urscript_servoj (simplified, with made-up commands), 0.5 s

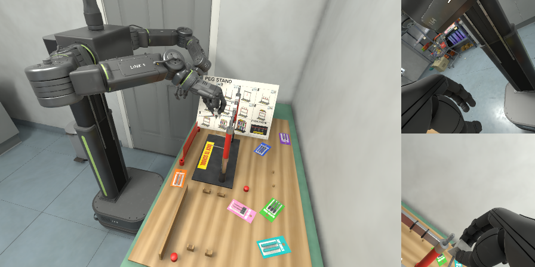R joints 106 56 -101 108 51 -59 68, 616 -229 367, 31 3 -95, 95 -4 31, 9, tips 13 27 105, 19 50 105, 6 49 105, -9 36 47, -18 35 43. L joints 88 47 -101 106 128 -73 -88, 381 113 212, -6 -6 -100, 73 68 -9, 21, tips 12 -23 105, 20 -57 106, 5 -57 105, -8 -34 55, -18 -33 50. Torso joints 812. Base. Camera 688 -805 706, -16 78 -60, 97 24 4
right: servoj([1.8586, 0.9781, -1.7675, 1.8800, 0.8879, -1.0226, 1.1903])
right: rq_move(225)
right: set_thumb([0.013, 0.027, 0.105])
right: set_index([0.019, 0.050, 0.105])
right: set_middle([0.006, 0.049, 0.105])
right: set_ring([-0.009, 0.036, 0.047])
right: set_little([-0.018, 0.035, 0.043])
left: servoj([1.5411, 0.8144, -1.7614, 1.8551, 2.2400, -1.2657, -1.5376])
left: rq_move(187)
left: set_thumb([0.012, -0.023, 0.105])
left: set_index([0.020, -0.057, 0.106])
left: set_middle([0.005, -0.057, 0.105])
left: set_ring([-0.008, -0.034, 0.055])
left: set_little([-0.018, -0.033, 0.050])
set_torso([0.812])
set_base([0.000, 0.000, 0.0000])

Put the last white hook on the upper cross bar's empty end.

right: servoj([1.7561, 0.7490, -1.7847, 1.8043, 0.5731, -1.0583, 1.4414])
right: rq_move(255)
right: set_thumb([0.013, 0.044, 0.099])
right: set_index([0.019, 0.045, 0.103])
right: set_middle([0.005, 0.038, 0.100])
left: servoj([1.5436, 0.8154, -1.7603, 1.8588, 2.2411, -1.2653, -1.5340])
left: rq_move(188)
left: set_thumb([0.012, -0.022, 0.105])
left: set_middle([0.005, -0.056, 0.105])
left: set_little([-0.018, -0.033, 0.049])
set_torso([0.811])
set_base([0.000, 0.000, -0.0001])
